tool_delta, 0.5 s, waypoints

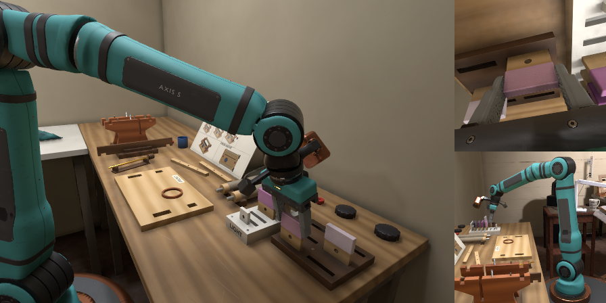R 147 316 492, 24 96 16, -54 0 84, 61. Camera 386, 1 31 95, 100 -2 0

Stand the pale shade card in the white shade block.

R491541456500500500491
